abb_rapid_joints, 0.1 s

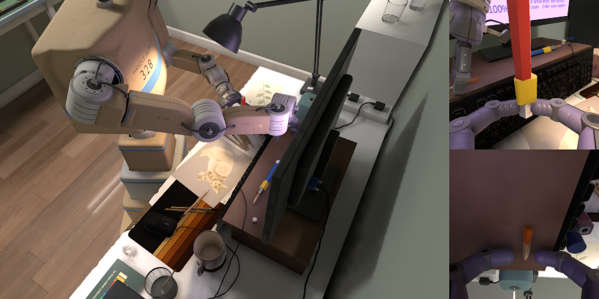R joints 61 -7 -14 28 -55 -55 -82, 559 -39 141, 21 40 -89, -88 48 0, 22, tips 0 -19 130, 0 19 131. L joints 4 5 -23 96 -39 -16 97, 400 -38 165, 49 -84 -25, -87 -50 -4, 9, tips 0 14 130, 0 -11 131. Torso joints 555. Base. Camera 373 -811 1020, -4 61 -79, 100 3 -3
T_ROB_R: MoveAbsJ [60.6,-7.0,-14.4,28.3,-55.0,-55.0,-82.2], vmax, fine, tool0;
T_ROB_R: g_MoveTo 21.7;
T_ROB_R: Set_thumb [0.0,-19.3,130.1];
T_ROB_R: Set_index [0.0,19.0,130.6];
T_ROB_L: MoveAbsJ [3.6,5.3,-22.7,95.7,-39.1,-15.5,96.6], vmax, fine, tool0;
T_ROB_L: g_MoveTo 8.8;
T_ROB_L: Set_thumb [0.0,14.2,130.2];
T_ROB_L: Set_index [0.0,-11.1,130.8];
Set_torso [554.7];
Set_base [0.0,0.0,0.0];

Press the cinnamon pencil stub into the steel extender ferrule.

T_ROB_R: MoveAbsJ [60.5,-7.0,-14.4,28.3,-55.0,-55.0,-82.3], vmax, fine, tool0;
T_ROB_R: g_MoveTo 11.9;
T_ROB_R: Set_thumb [0.0,-14.3,130.1];
T_ROB_R: Set_index [0.0,14.0,130.6];
T_ROB_L: g_MoveTo 0.0;
T_ROB_L: Set_thumb [0.0,-7.3,114.8];
T_ROB_L: Set_index [0.0,22.5,96.0];
Set_base [0.0,0.1,0.0];
